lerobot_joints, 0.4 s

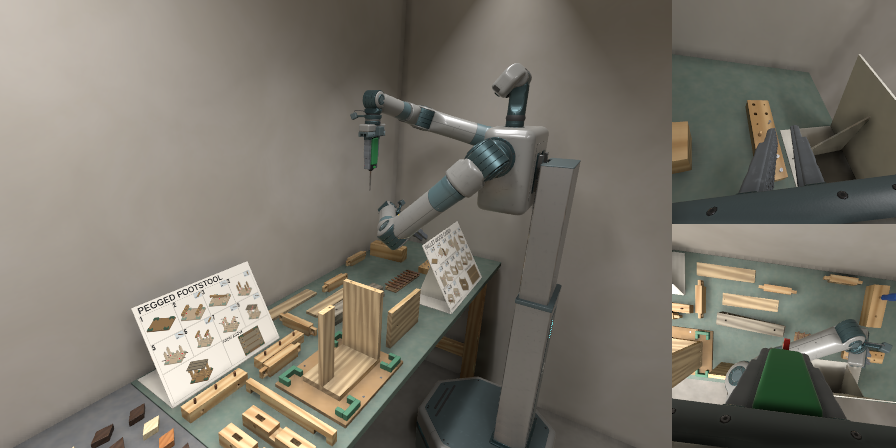R joints 104 -7 -79 75 101 -102 86, 549 171 571, 0 1 -100, -2 -100 -1, 42. L joints 43 8 -66 81 90 -72 -34, 446 -185 181, -45 -66 -61, -87 16 47, 20. Torso joints 929. Base. Camera -264 1530 823, 56 -77 -31, -81 -59 1
{"right_j1.pos": 104.5, "right_j2.pos": -7.1, "right_j3.pos": -79.3, "right_j4.pos": 74.7, "right_j5.pos": 101.3, "right_j6.pos": -101.5, "right_j7.pos": 85.6, "right_grip.pos": 33, "left_j1.pos": 43.1, "left_j2.pos": 7.9, "left_j3.pos": -65.9, "left_j4.pos": 81.0, "left_j5.pos": 90.0, "left_j6.pos": -71.6, "left_j7.pos": -33.7, "left_grip.pos": 15, "t1.pos": 928.9, "forward.pos": 0.0, "left.pos": 0.0, "turn_left.pos": 0.0}

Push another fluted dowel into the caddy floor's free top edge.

{"right_j1.pos": 104.5, "right_j2.pos": -7.0, "right_j3.pos": -79.3, "right_j4.pos": 74.7, "right_j5.pos": 101.3, "right_j6.pos": -101.6, "right_j7.pos": 85.6, "right_grip.pos": 25, "left_j1.pos": 47.7, "left_j2.pos": 2.4, "left_j3.pos": -75.5, "left_j4.pos": 85.2, "left_j5.pos": 71.1, "left_j6.pos": -70.8, "left_j7.pos": -9.2, "left_grip.pos": 15, "t1.pos": 928.9, "forward.pos": 0.0, "left.pos": -0.1, "turn_left.pos": 0.0}
